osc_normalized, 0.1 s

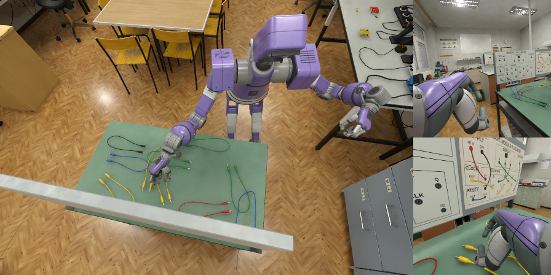R 535 -500 88, 56 10 -82, 36 -92 14, 10, tips 18 30 107, 18 65 108, 6 44 74, -10 41 66. L 372 341 231, 22 -62 -75, -88 20 -42, 10, tips 17 -29 106, 17 -65 108, 6 -44 74, -10 -40 66. Base. Camera 813 -249 1018, -49 -3 -87, 2 100 -4

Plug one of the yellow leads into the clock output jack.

[0.061, 0.026, -0.070, 0.000, 0.000, 0.000, 0.80, 0.000, 0.000, 0.000, 0.000, 0.000, 0.000, 0.000, 0.000, 0.000, 0.000, 0.000, 0.000, 0.000, 0.000, 0.000, 0.000, 0.000, 0.000, 0.78, 0.000, 0.000, 0.000, 0.000, 0.000, 0.000, 0.000, 0.000, 0.000, 0.000, 0.000, 0.000, 0.000, 0.000, 0.000]
